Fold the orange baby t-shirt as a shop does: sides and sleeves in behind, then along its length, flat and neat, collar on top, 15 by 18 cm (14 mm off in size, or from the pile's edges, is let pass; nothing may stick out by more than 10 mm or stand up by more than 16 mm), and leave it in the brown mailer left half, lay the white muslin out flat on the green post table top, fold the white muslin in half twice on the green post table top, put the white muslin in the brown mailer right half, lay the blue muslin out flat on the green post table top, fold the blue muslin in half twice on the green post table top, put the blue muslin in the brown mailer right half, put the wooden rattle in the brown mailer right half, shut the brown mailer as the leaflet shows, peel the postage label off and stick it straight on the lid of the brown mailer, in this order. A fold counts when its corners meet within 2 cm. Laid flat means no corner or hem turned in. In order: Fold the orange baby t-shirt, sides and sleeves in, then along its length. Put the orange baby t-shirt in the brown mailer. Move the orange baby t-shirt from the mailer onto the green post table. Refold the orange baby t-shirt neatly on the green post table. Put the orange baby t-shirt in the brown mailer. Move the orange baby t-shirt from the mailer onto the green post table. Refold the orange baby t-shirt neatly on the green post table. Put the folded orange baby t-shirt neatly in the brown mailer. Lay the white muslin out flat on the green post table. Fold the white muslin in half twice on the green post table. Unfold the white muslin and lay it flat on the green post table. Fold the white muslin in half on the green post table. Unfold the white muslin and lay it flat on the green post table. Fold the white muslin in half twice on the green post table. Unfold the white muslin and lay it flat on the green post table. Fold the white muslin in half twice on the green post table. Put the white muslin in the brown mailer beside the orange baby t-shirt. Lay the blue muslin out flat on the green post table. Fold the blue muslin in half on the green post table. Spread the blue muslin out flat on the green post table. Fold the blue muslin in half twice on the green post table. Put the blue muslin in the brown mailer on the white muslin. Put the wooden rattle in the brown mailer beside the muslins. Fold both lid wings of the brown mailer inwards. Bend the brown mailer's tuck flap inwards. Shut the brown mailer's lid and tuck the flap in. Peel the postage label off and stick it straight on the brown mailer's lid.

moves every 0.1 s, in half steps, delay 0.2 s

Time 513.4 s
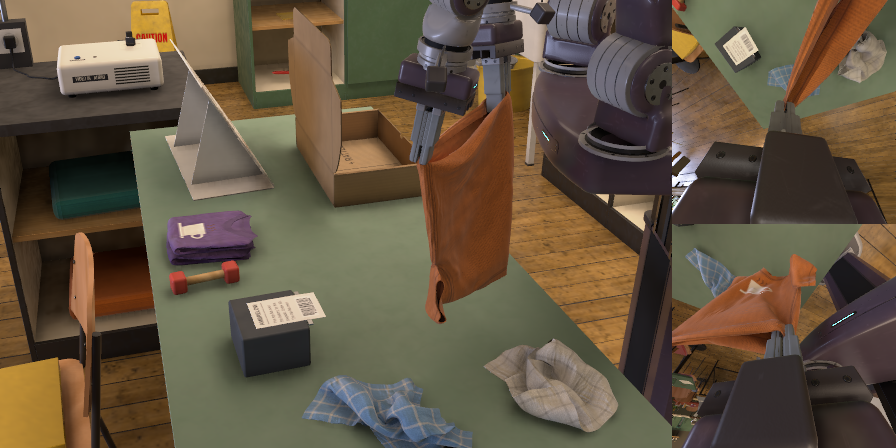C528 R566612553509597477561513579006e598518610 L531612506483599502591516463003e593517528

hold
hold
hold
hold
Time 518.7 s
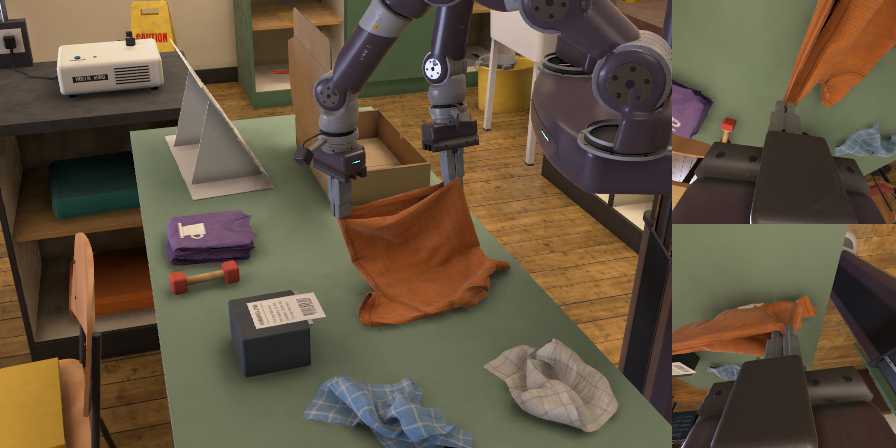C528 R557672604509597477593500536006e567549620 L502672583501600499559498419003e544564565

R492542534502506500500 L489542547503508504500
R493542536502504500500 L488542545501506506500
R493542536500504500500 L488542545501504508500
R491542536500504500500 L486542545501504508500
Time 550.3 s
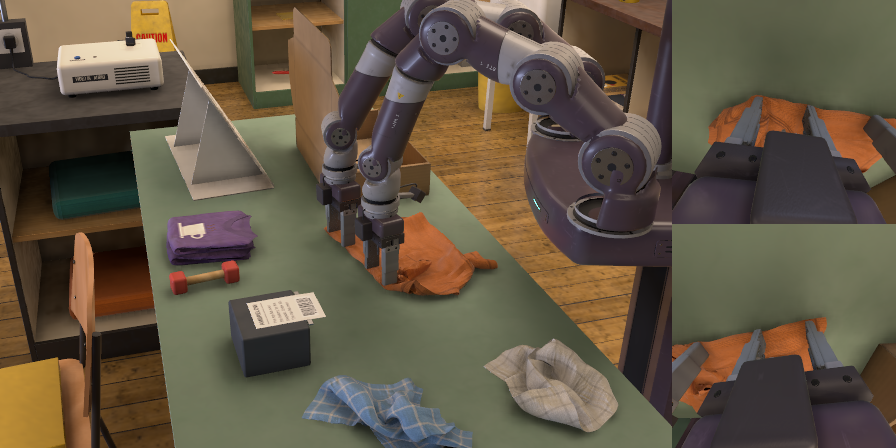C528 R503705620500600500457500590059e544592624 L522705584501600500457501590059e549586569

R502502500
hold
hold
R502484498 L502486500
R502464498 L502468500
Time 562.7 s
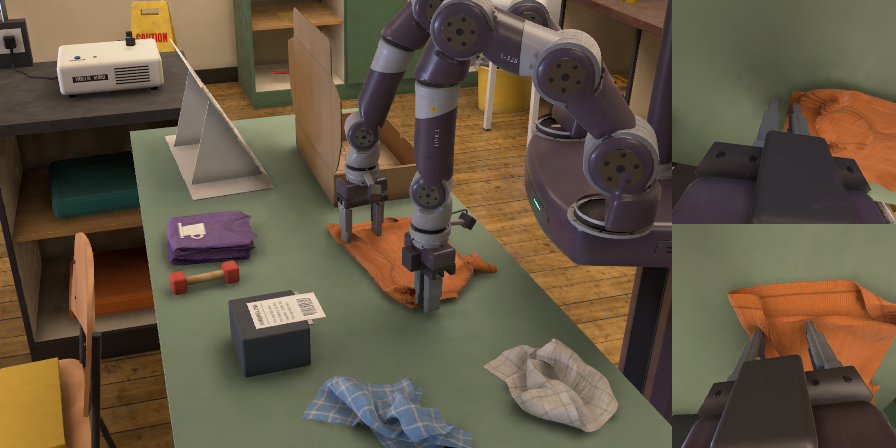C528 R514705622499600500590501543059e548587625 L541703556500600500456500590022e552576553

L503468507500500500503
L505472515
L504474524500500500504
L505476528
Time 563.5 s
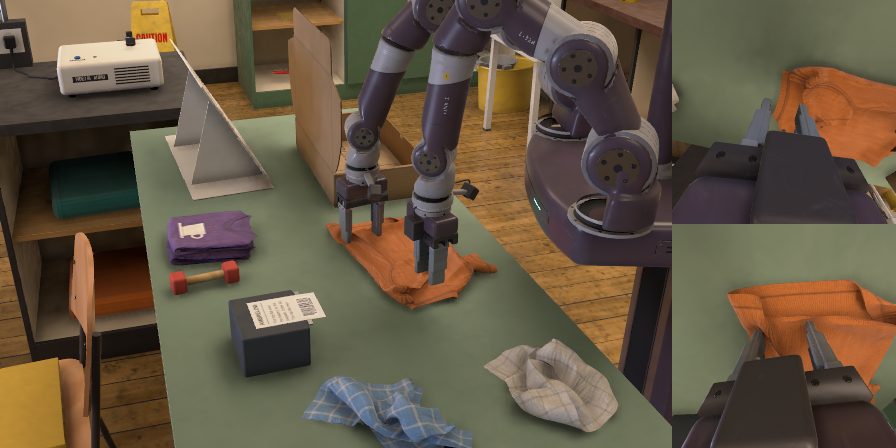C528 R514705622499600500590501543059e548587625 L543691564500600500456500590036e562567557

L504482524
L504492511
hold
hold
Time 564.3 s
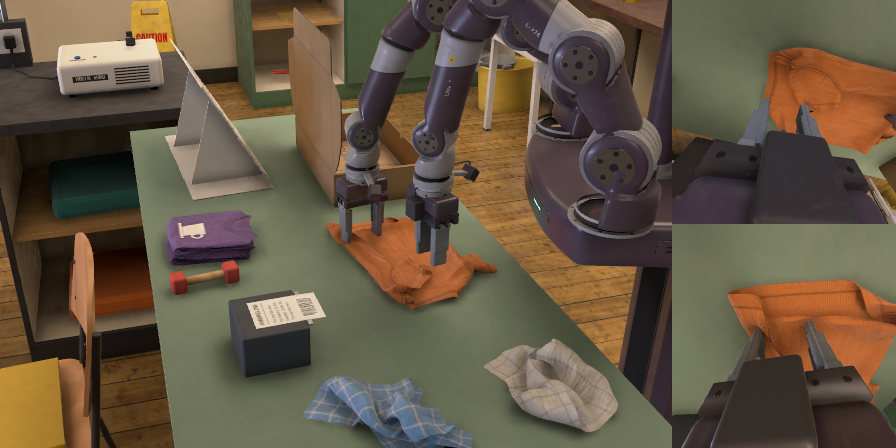C528 R514705622499600500590501543059e548587625 L543687570501600500459501591048e565565559

L497506505500530502500
L497506505500534500507
L495506505502536500500
L495506505502534500507
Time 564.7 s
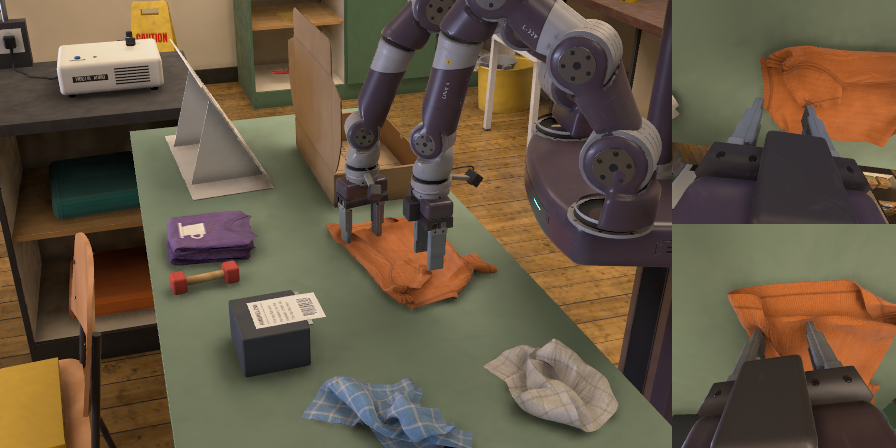C528 R514705622499600500590501543059e548587625 L542689571500600500480500598064e563567560

L497506505500534500500
L497506507500534500507
L495508507500534500500
L493510505500534500508
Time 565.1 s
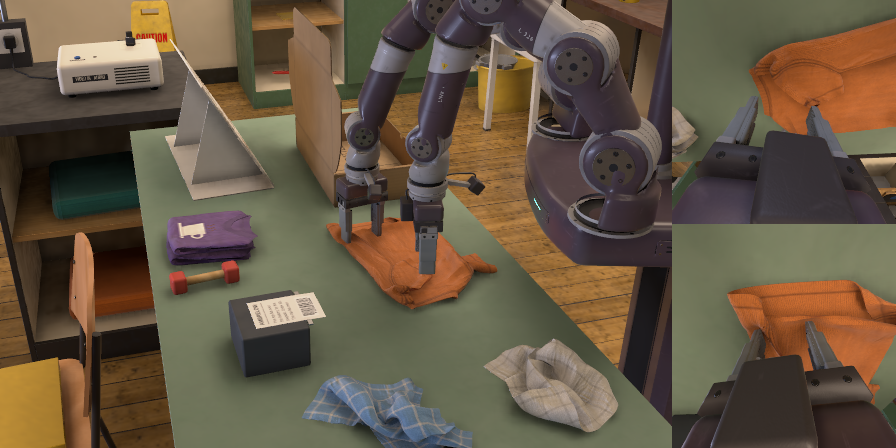C528 R514705622499600500590501543059e548587625 L541690572500600500507500600078e562568561

L493512507500534500500
L493514507500534500506
L491518508502530502500
L491524508502524502500
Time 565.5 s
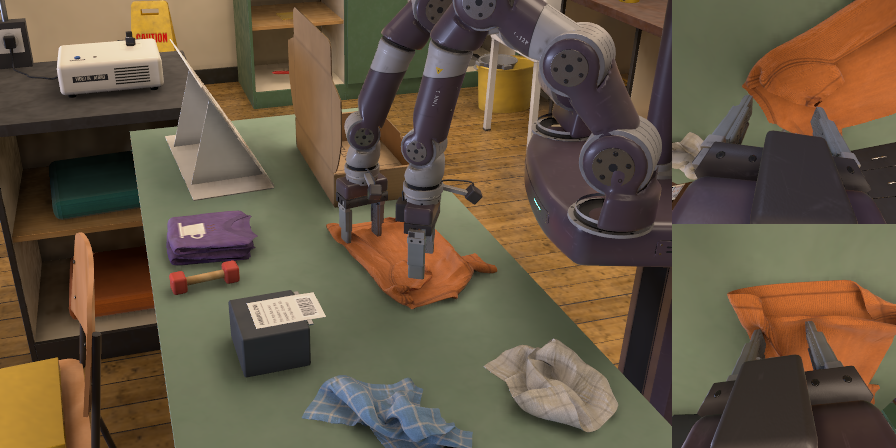C528 R514705622499600500590501543059e548587625 L539693573501600499533500594092e560571563

L489532508500514500500
L493540507
L497536505
L500524502
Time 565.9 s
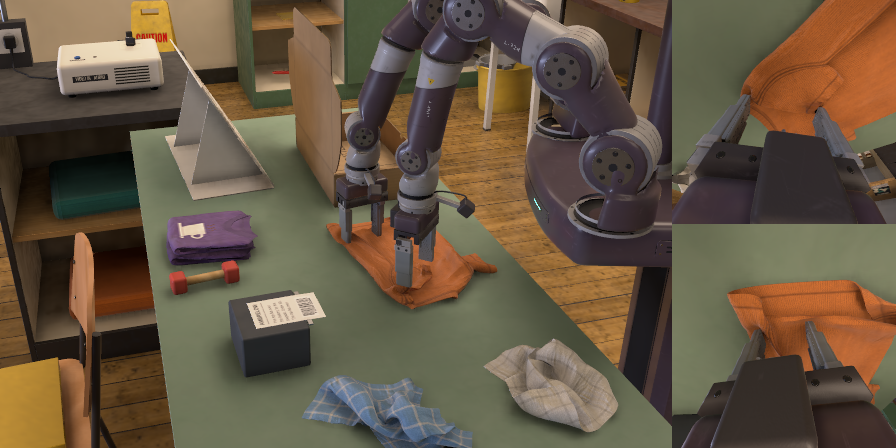C528 R514705622499600500590501543059e548587625 L537700575501600500547500588091e555578566

R502500500 L504512499
hold
hold
hold
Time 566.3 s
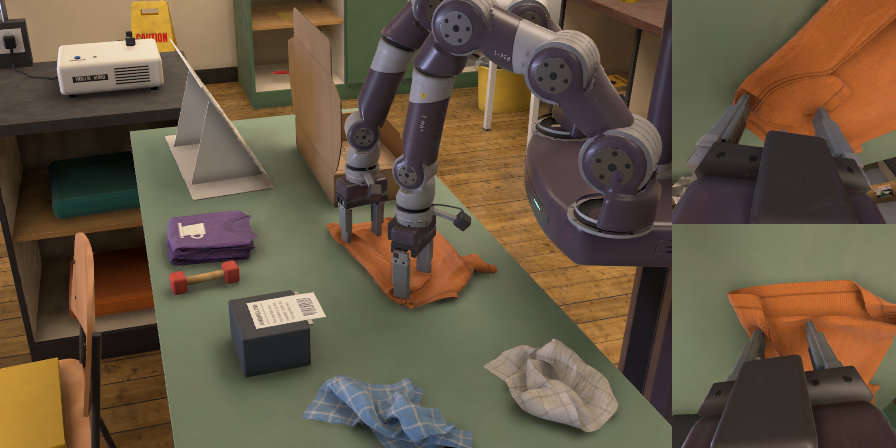C528 R514705622499600500590501543059e548587625 L537704576501600500547500588091e554581567

L500502500
L500506500
hold
hold
hold
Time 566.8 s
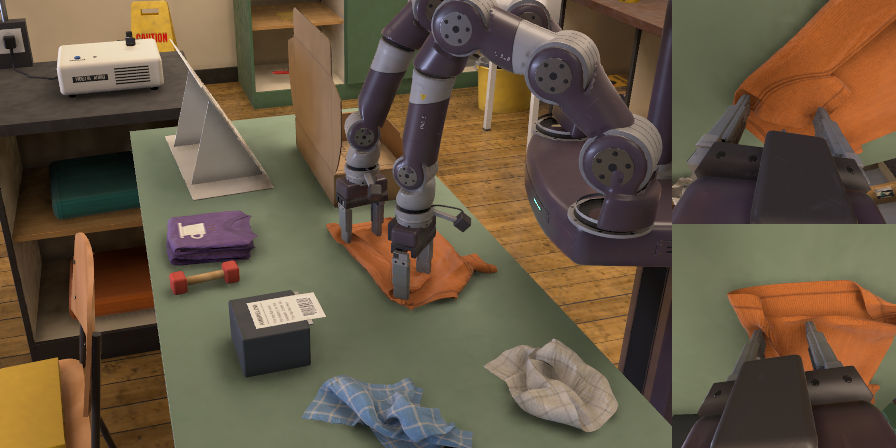C528 R514705622499600500590501543059e548587625 L536705576500600500547500588091e554581567

R502484500 L500486500
R502468500 L500468500500500500494
R502460500 L502454502500506500500
R502460498 L508446500500512500491
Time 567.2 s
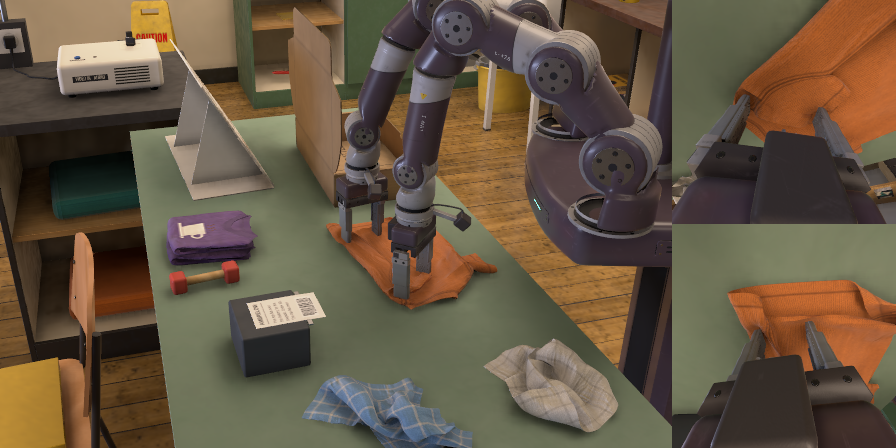C528 R514703622499600500590501543059e549584625 L536703576500600500547500588091e555578566

R499466492 L513448506502522500500
R493472487 L518454511502532500491
R486478480 L525460514500534500500
R483480475 L532464516500534500491
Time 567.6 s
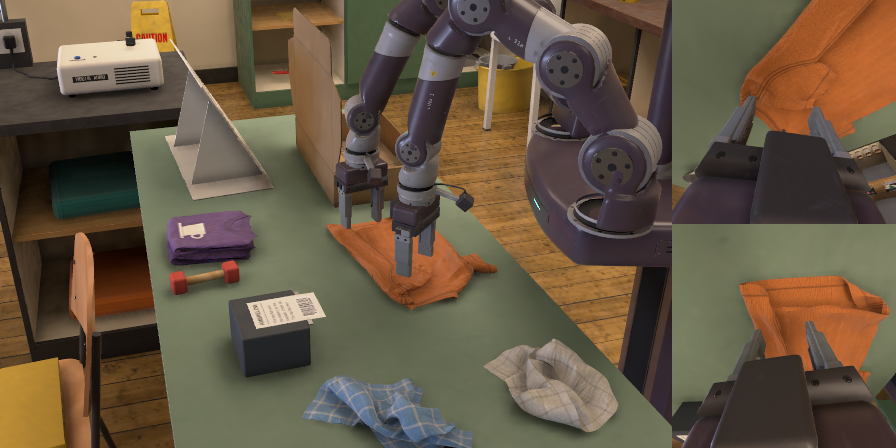C528 R514695621499600500590501543059e552580625 L538692577500600500558500581067e562569564

R485482472 L538468519500534498500
R482482469 L543470520500534498495
R478484461 L547474522500532500500
R477488455 L551480523500528500497
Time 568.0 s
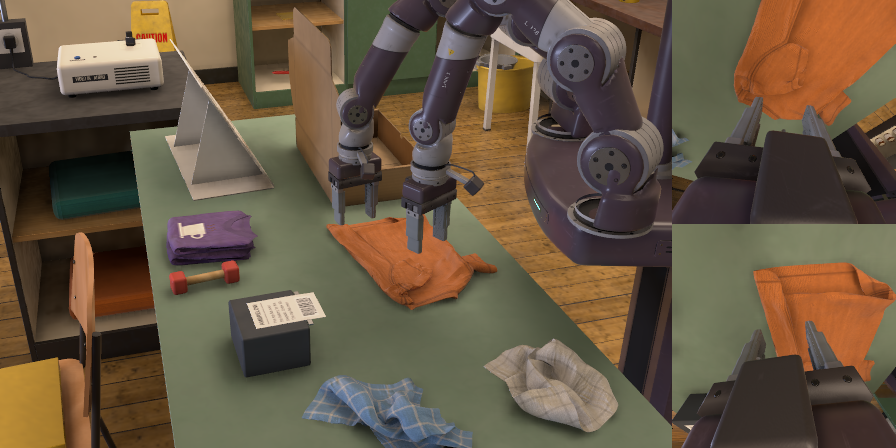C528 R510691616499600500590501543059e552579621 L545684581500600500578500563053e571563565

R480490459 L545486520500522498500
R486492470 L533490514500516498500
R493494485 L520494508502510498500
R497496494
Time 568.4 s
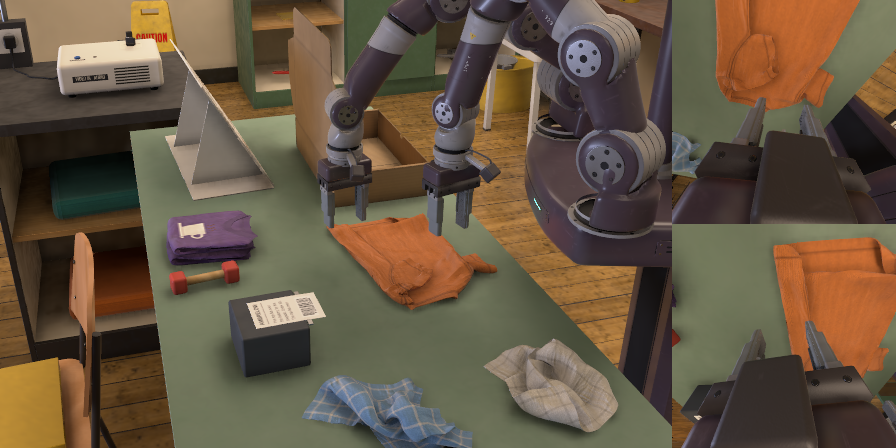C528 R505689607500600500590500543059e551581617 L555680585500600499589500546050e578560566

L502498500500500500500
hold
hold
B499500500
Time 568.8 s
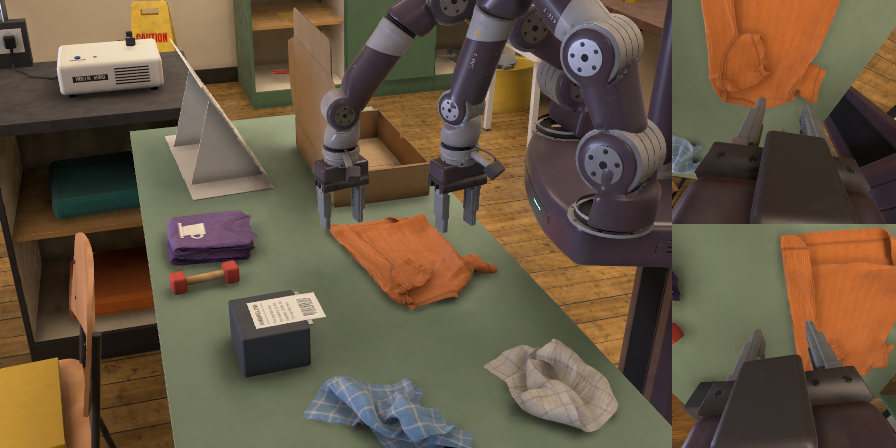C528 R504689606499600500590501543059e551581616 L556679586500600500590500544050e578560566

B490501500
B475502500
R510494498 B463503499
B460504499
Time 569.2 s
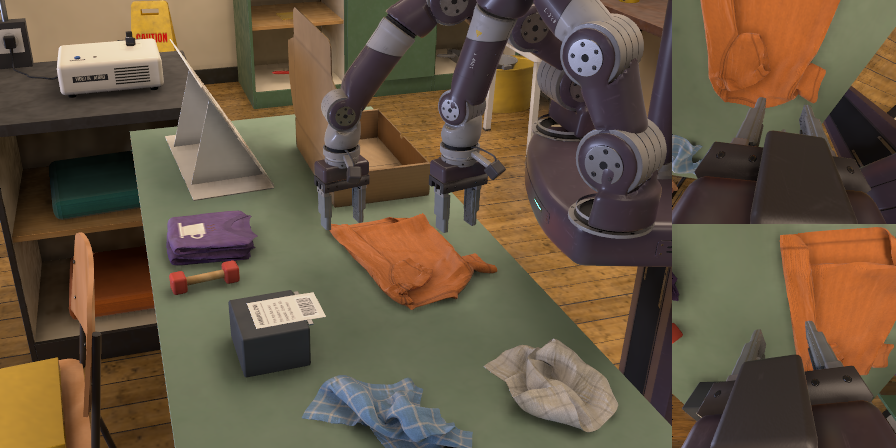C528 R506689606500600500590500543059e557581616 L558680586501600500590499544050e583560566

L506498499 B467503500
B482502500
hold
hold
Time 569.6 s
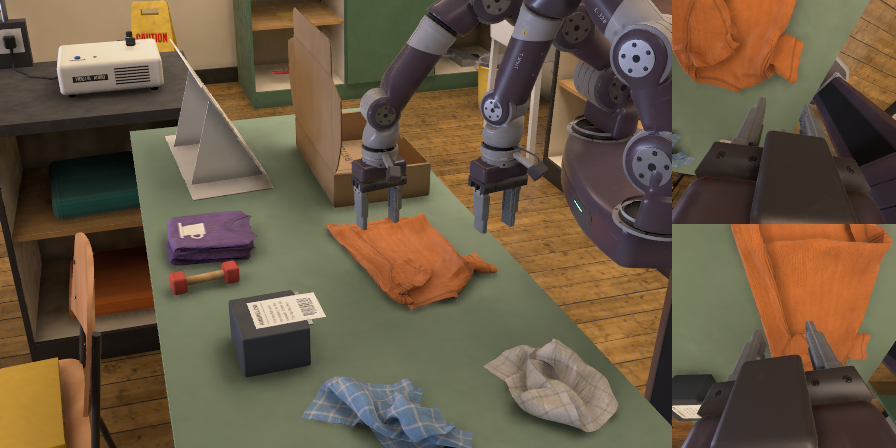C528 R524687603498600500590501543059e570581614 L577679583499600500590501544050e597560564

hold
hold
hold
hold
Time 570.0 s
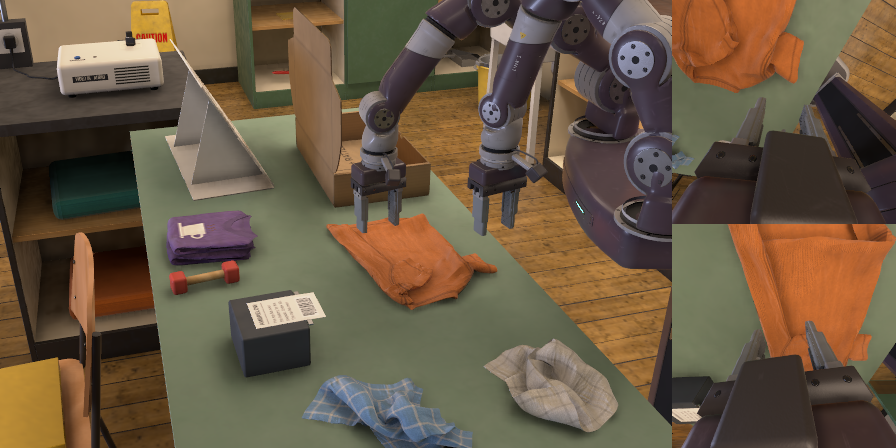C528 R522689603500600500590500543059e570581614 L574680584501600500590499544050e596560564

hold
hold
hold
R509496506 L493498493
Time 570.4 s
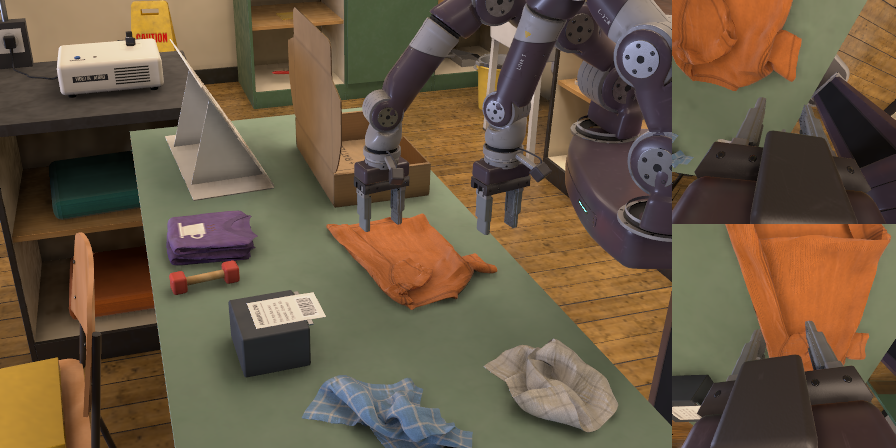C528 R522689603499600500590501543059e570581614 L575680583500600500590500544050e596560564

R515496513500500500497 L481500485502500502500
R518494521 L471500475
R524494528500500500497 L462500469502500502500
R527494534 L455502466502500502500
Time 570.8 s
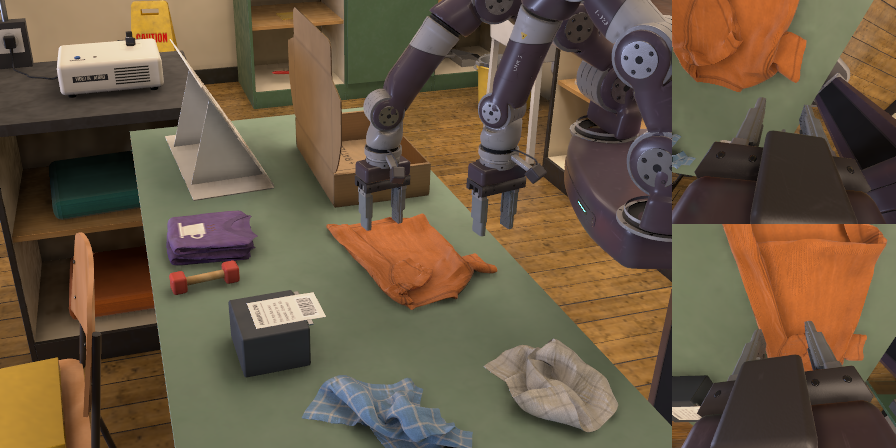C528 R524688605499600500590501543056e571579615 L571680581500600501590500544050e594560561

R531494533500500500497 L451502467505500503500
R538494527 L448502471
R542494518502500498497 L447504475503500504500
R551496511 L440510483505500505500
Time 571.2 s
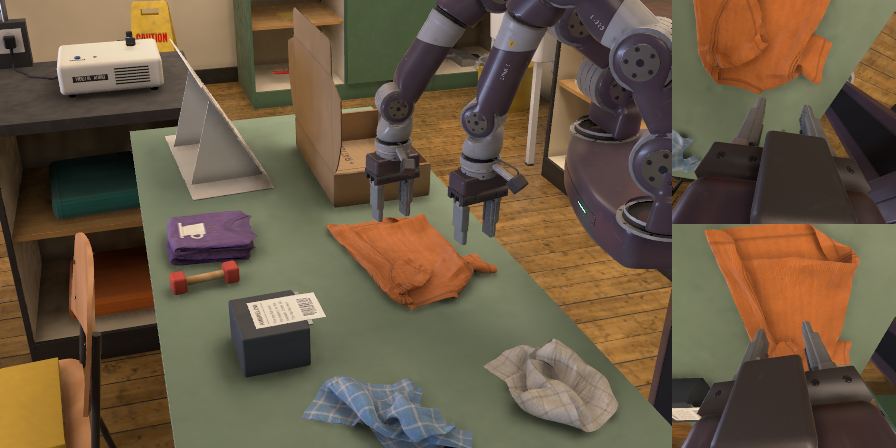C528 R530687612499600499590502543050e575575619 L561680574499600504590499543050e588562556

R562500505501500496496 L437516488505500505500
R569498497501500494500 L437522488505498503500
R572498493501500494500 L437526490507498505500
R569498487501500496500 L446528492507500505500
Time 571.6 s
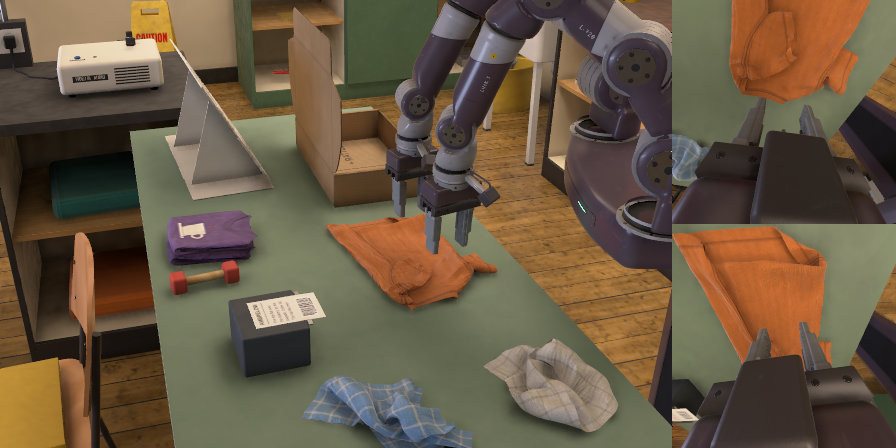C528 R542687614501600500590499543043e580570620 L547683571497600507590499544050e579567553

R564500484501500496495 L460526493505500505500
R559500477 L473524499505500503500
R555502465 L483524505503500504500
R552506453 L487522508503500504500
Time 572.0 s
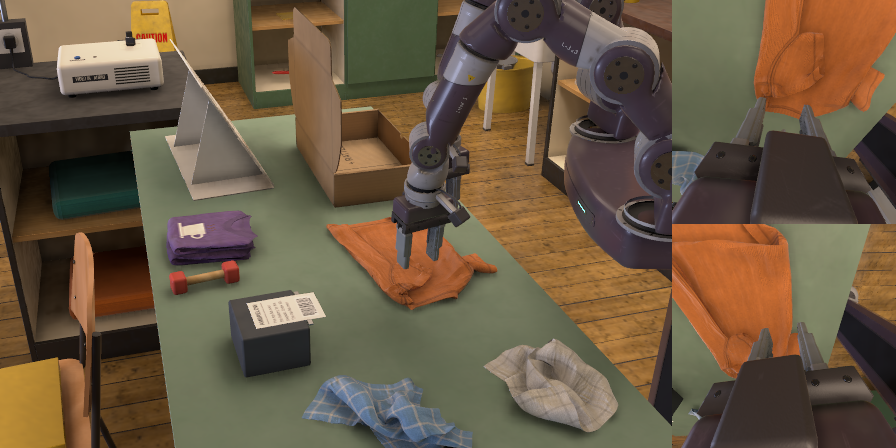C528 R557687611504600501590496543038e585567616 L536689569495599512590499544050e572574551

R551510446500500498496 L488520512
R546514444 L490520514502500502500
R539520446 L491522516502500502500
R530524456 L493522516502500502500
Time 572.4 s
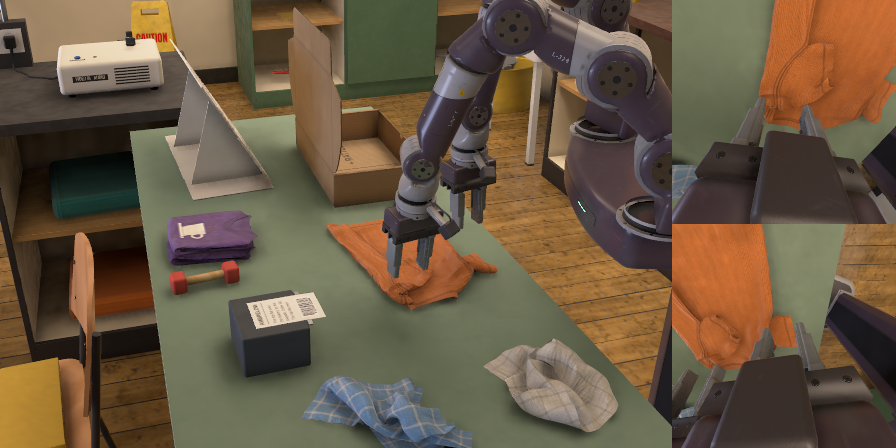C528 R568689601504600501590496543034e589567608 L532695571494599514590500544050e569579553

R520526466500500500497 L496522513
R512536479 L498520511
R508544488 L498518509
R504542491 L499514506500500502500
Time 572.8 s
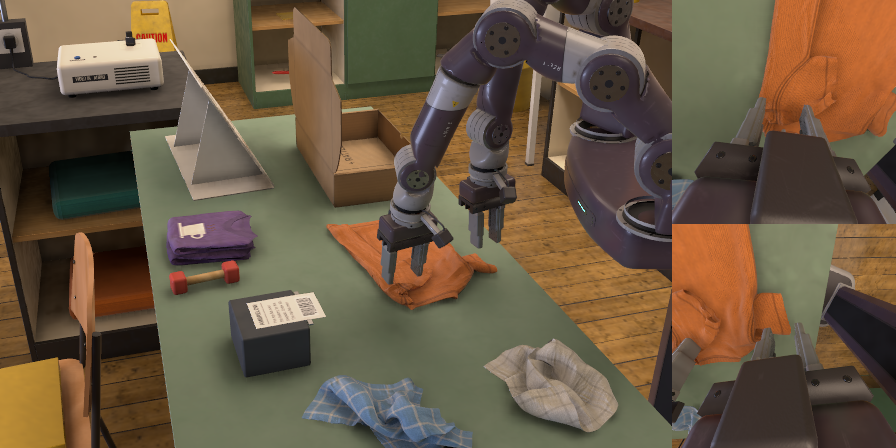C528 R573695592504600502590495543031e587572600 L531700574494599515590499544050e566583555

R503532495498500500500 L501510504
R502516498 L500504502
hold
L502498500
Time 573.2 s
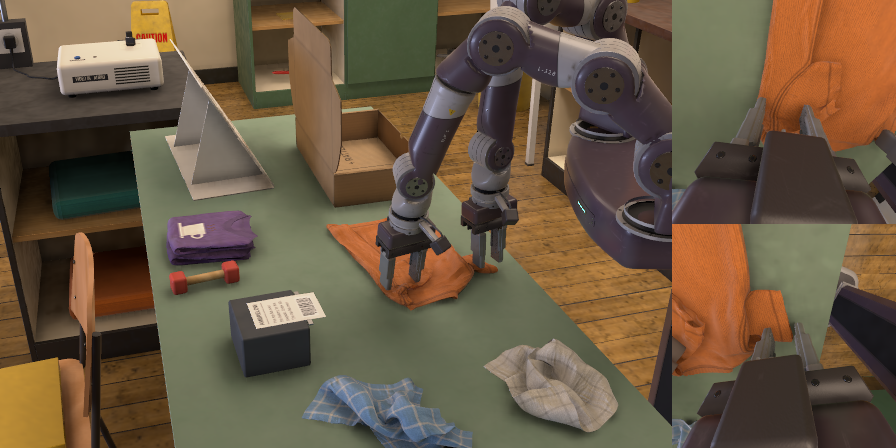C528 R574704590505600501590495543031e584578597 L530703575493599515590500544050e565586556

hold
hold
R502500500 L500502502
R502502500 L501506504
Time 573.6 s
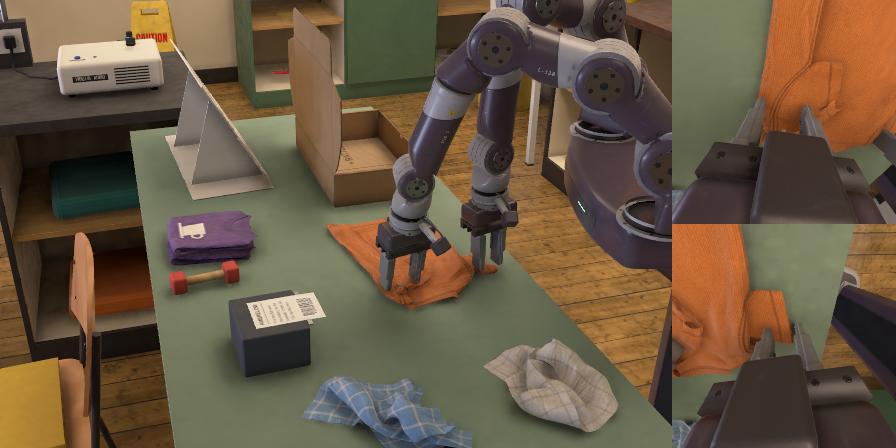C528 R574704590504600501590496543031e584578597 L530703575493599515590500544050e565586556

R502504500 L500506502
L502504500
R502502500 L502504500
hold
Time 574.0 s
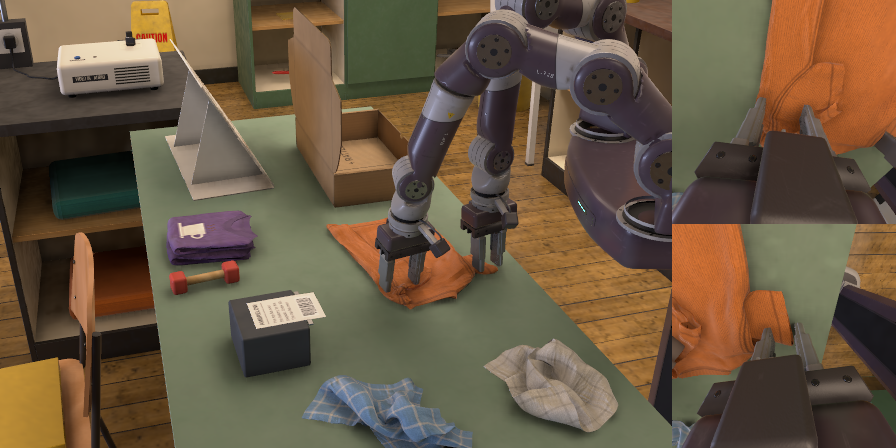C528 R574704590504600501590496543031e584579597 L530704576493599515590500544050e565587556

L502504500
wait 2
R502500500
R502502500
hold
R500502502
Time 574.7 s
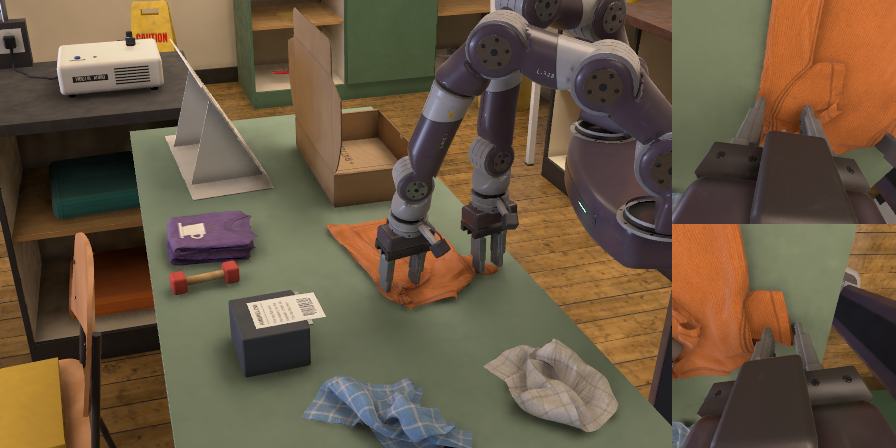C528 R574705590504600501590496543031e583580597 L530704576493599515590500544050e565587556

R500502502500500500495
R500502500
R500502498500500500496
hold
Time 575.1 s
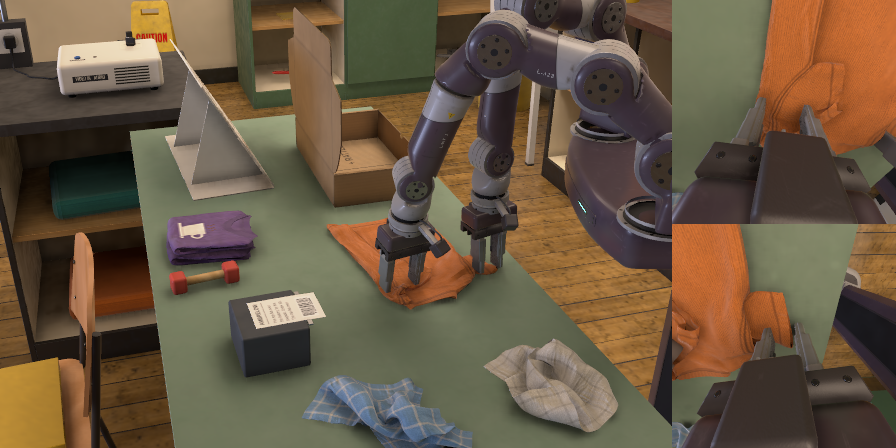C528 R574705590504600501590496543026e583580597 L530704576493599515590500544050e565587556

R500502498500500500496
R498502498
R498502500500500498496
R500502498
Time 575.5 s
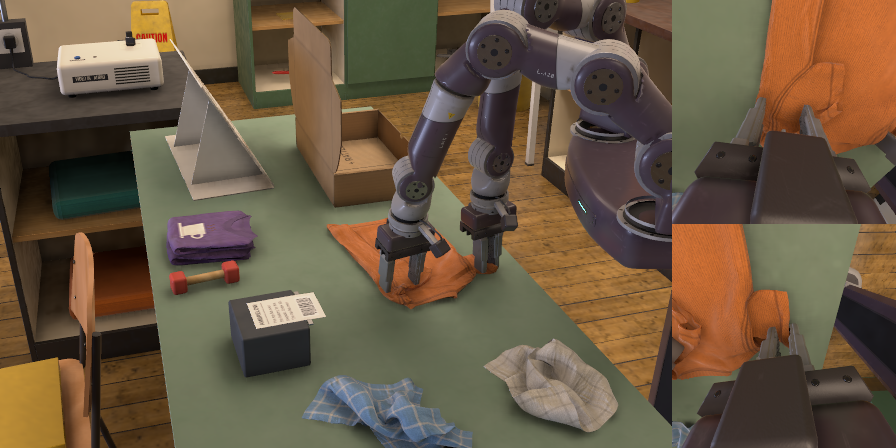C528 R573705590504600501590496543018e583580597 L530704576493599515590500544050e565587556

R500502498500500500496
hold
R500502500500500500497
R498502500
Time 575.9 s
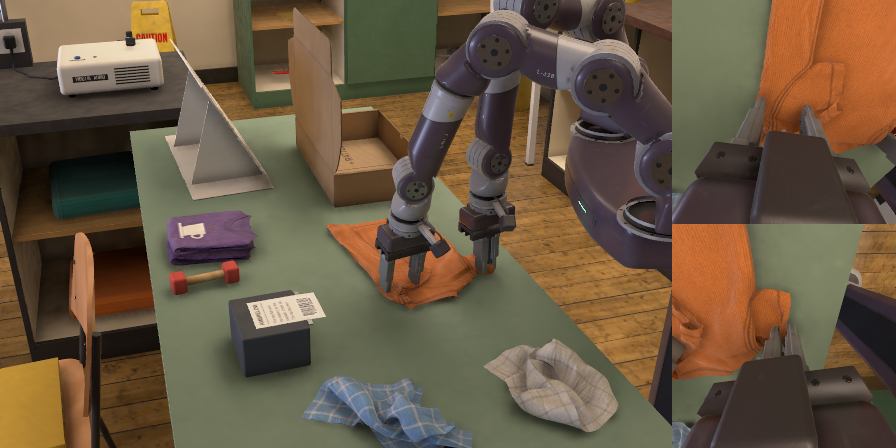C528 R573705590504600501590496543009e583580597 L530704576493599515590500544050e565587556

hold
R500502498
R498502498
R498502498
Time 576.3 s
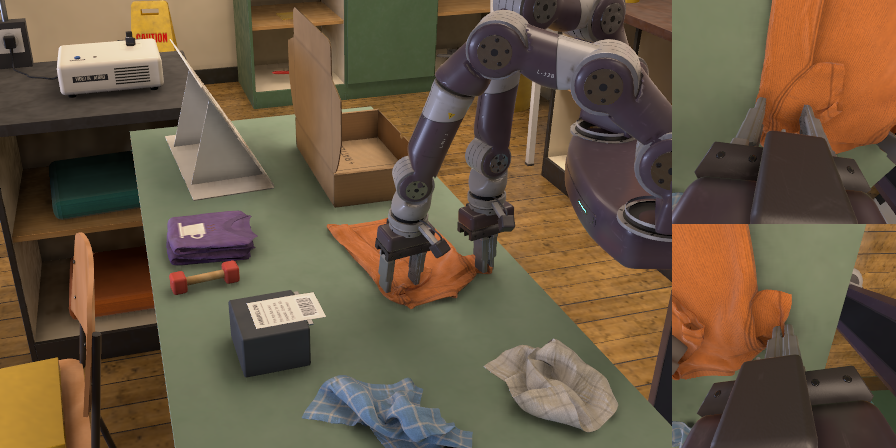C528 R572705590504600501590496543004e583580597 L530704576493599515590500544050e565587556

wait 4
R500500498
R500498498
R500498500
R500498500
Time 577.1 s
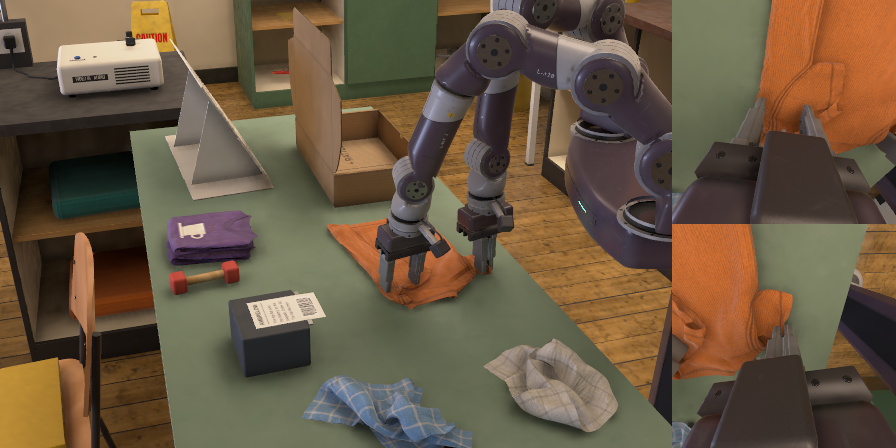C528 R572705589504600501590496543004e582580597 L530704576493599515590500544050e565587556

R502496500
hold
hold
hold
R502498502500498498500
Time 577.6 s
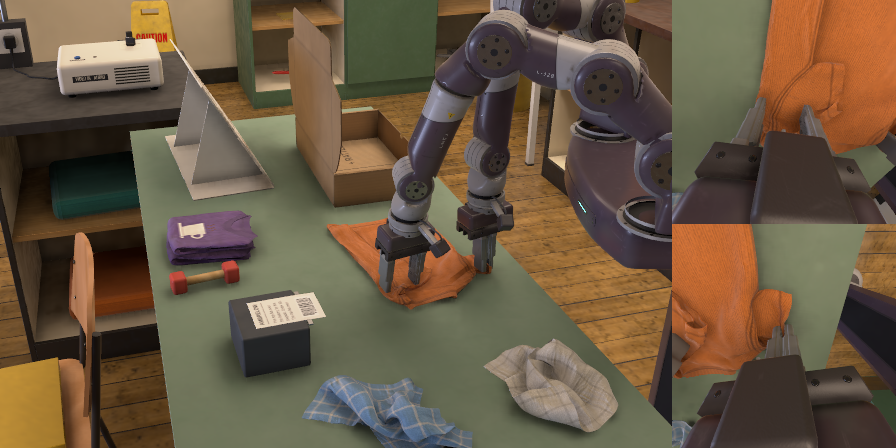C528 R572705589504600501590496543004e583580597 L530704576493599515590500544050e565587556

R505496503502494498500
R509494506502492498500
R512494508501490496500
R510496508501490496500
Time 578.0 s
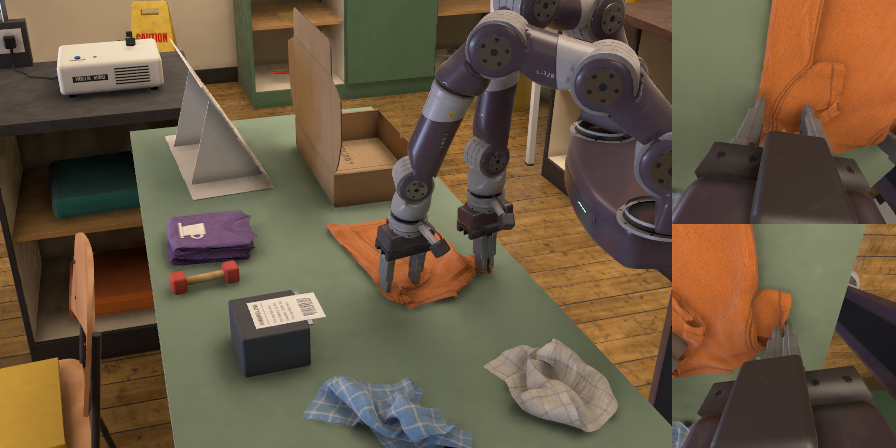C528 R573704590505600501588494546004e583579597 L530704576493599515590500544050e565587556

R508498509501490496500
R510498508501490496500
R510498508501490496500
R510498508501490496500
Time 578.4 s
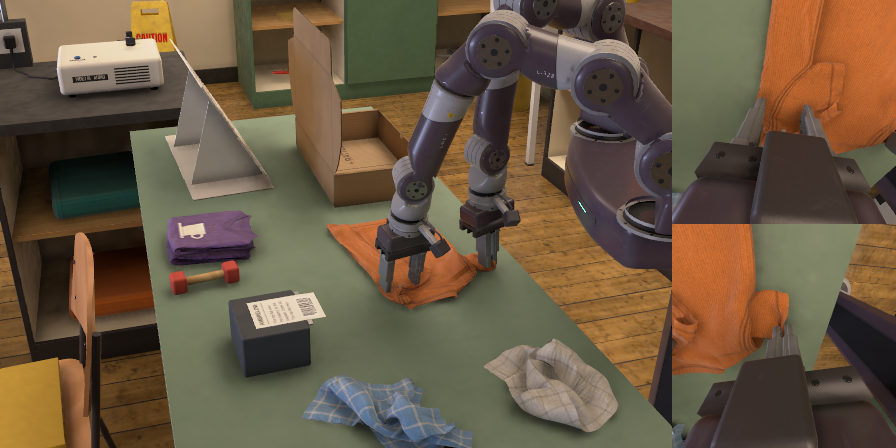C528 R575704592509600503584491553004e583579598 L530704576493599515590500544050e565587556

R510500508499492496500
R510500510499492496500
R508500511501490496500
R510500508501490496500
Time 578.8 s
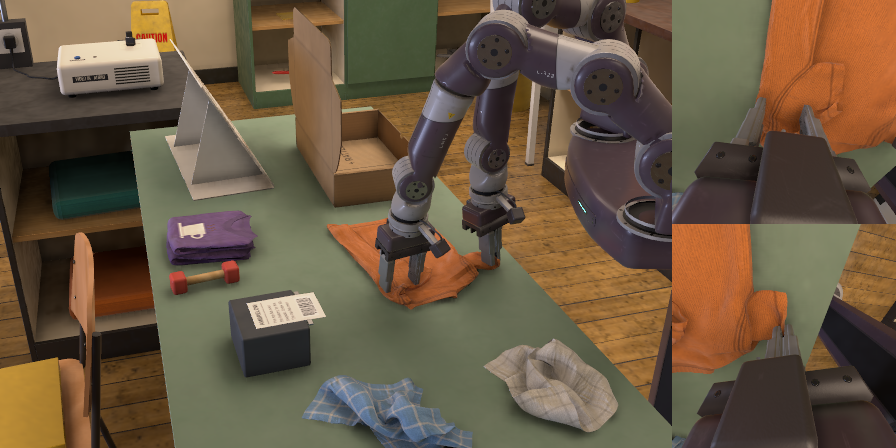C528 R577704594512599503580489559004e583579599 L530704576493599515590500544050e565587556

R510498508501490496500
R510498510501490496500
R508500511501490496500
R508500511501490496500
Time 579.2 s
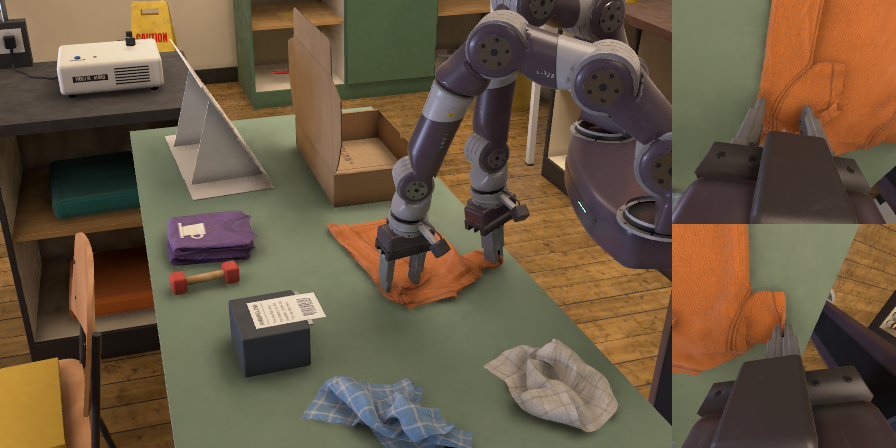C528 R578704596514599505575486565004e582579599 L530704576493599515590500544050e565587556

R508498509501490496500
R510498508501492496500
R510500510502492498500
R508500511502490498500
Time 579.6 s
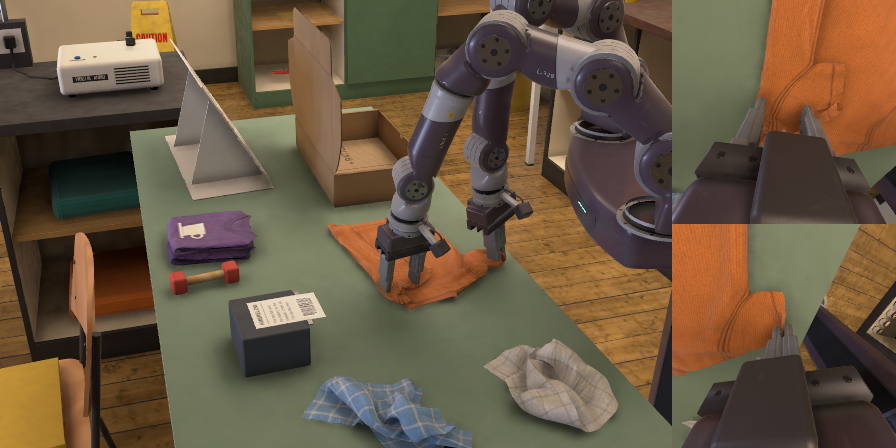C528 R580704598517598507569483570004e582579600 L530704576493599515590500544050e565587556

R508498511501490496500
R510498510503492495500
R510500510503492495500
R508500509501492496500
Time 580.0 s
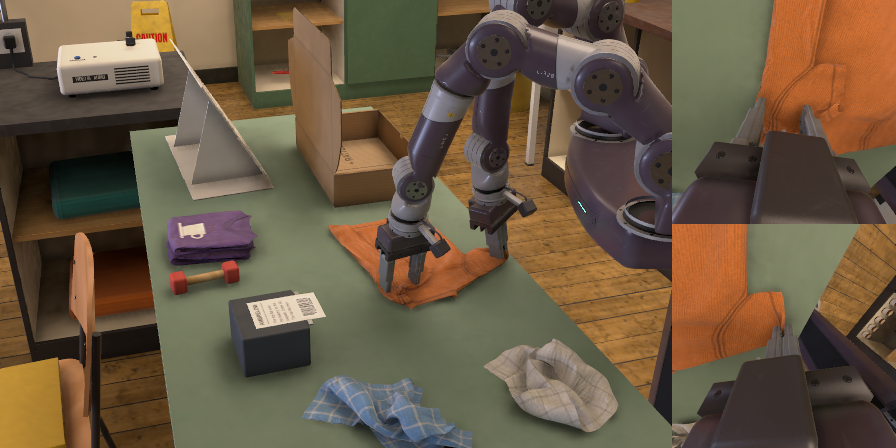C528 R582704600519598510564480574004e582579600 L530704576493599515590500544050e565587556

R502498500500500500500 L502498500
R499498496
hold
hold
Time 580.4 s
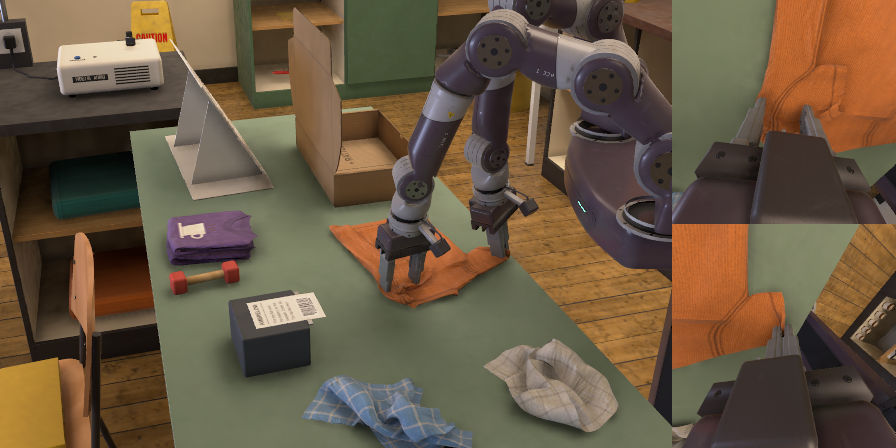C528 R582704601520597510562479575004e581579600 L530704576493599515590500544050e565587556

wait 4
R507504505500500500514 L500500502
R512508510
R516504517500500498500
R516500519
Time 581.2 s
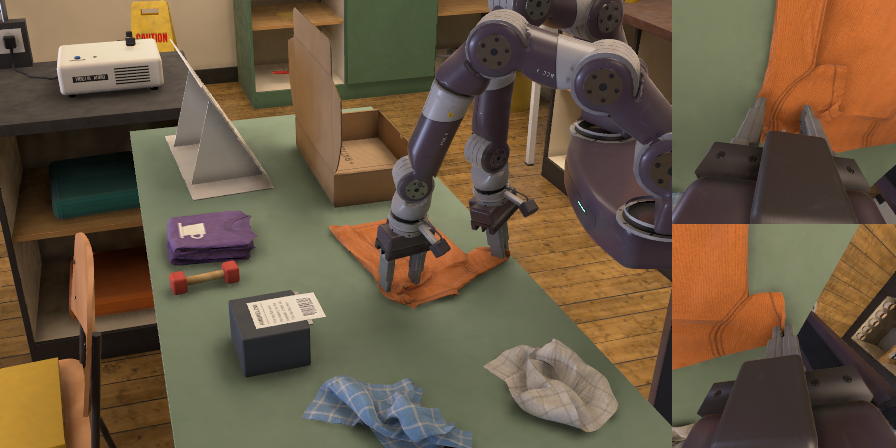C528 R583705601520597511562479575018e581580600 L530704576493599515590500544050e565587556

R518500519
R517498517502500498500
R513490514
R508482511500500500504
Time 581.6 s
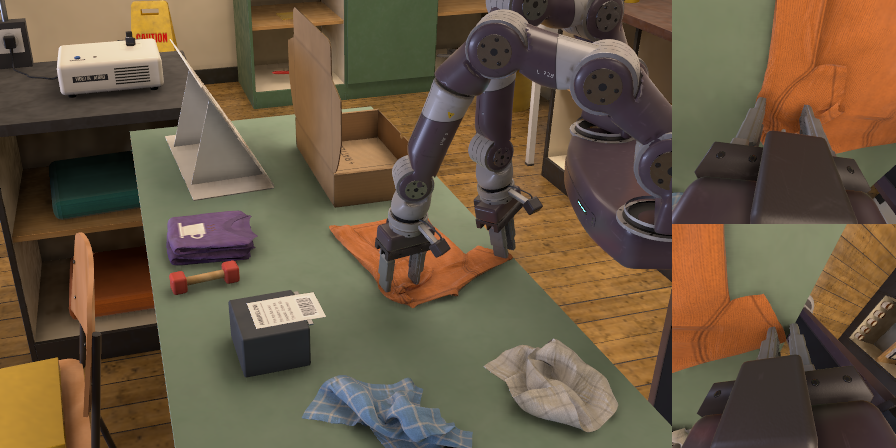C528 R586705605521597510562479575018e581580603 L530704576493599515590500544050e565587556

R505476507
R505474505
R505484503
R502494500
